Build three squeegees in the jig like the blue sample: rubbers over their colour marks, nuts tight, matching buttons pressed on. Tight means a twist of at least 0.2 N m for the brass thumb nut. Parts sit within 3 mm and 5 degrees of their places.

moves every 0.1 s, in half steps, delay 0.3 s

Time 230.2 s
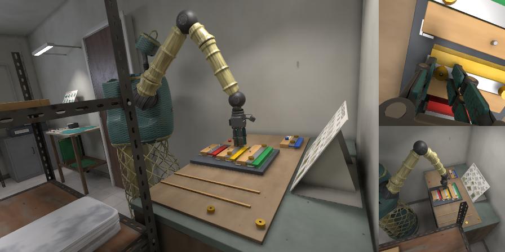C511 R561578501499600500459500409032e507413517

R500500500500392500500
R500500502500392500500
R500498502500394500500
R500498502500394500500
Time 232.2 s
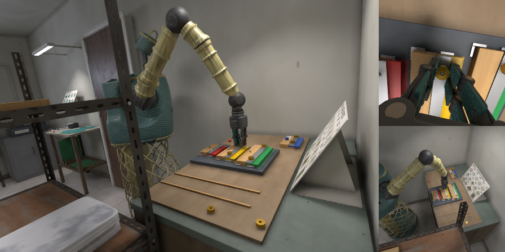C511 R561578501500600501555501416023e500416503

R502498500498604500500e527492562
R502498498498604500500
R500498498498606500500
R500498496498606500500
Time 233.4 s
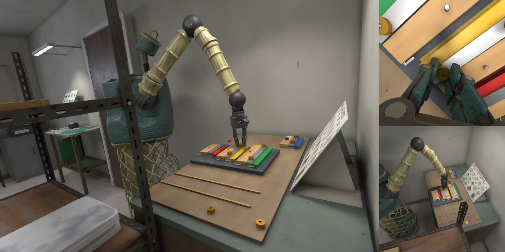C511 R561578501500600501401500514022e517415541

R498500498500514500500
R498500498500512500500
R498500498500514500500
R498498498498514502500
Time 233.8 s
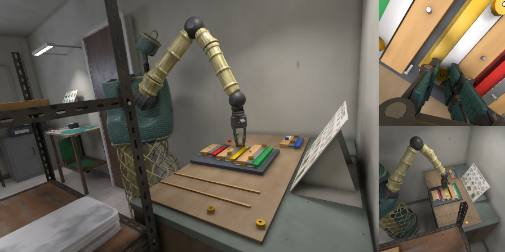C511 R561578501500600501405500530021e519416544

R498498498498514502500
R498500498500514500500
R498500498500514500500
R498498498500514500500
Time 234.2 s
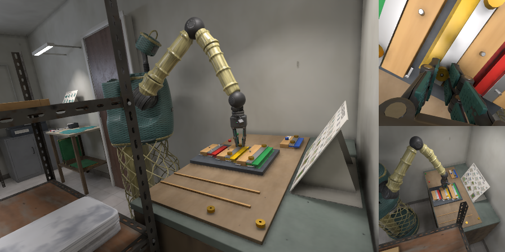C511 R561578501500600501408499540021e520416547

R498500498500514500500
R498500498498514500500
R500500500500498500500
hold
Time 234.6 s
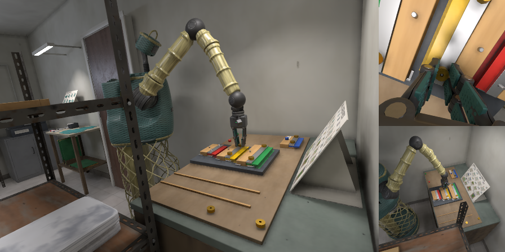C511 R561578501500600501413500550021e520417548

hold
hold
hold
R498500500500516502500
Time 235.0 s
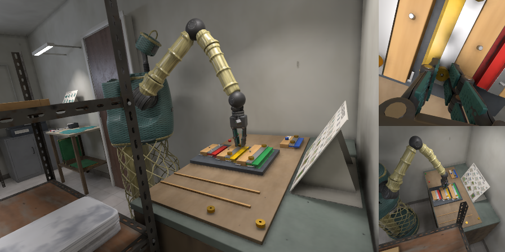C511 R561578501500600501414500551021e520417548

R498500500498532502500
R498500500498538502500
R498500500500538500500
R498500500500528500500
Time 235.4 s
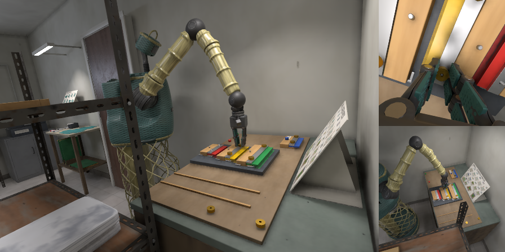C511 R561578501500600501418499557021e522418551

R498500500500518500500
R498500500500514502500
R498500500500512502500
R498500500500512500500
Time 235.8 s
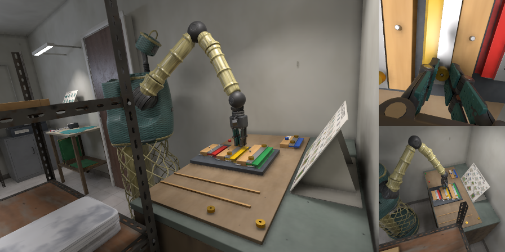C511 R561578501500600501433499574022e523419555

R498500500500512500500
hold
hold
R498500500498504500512
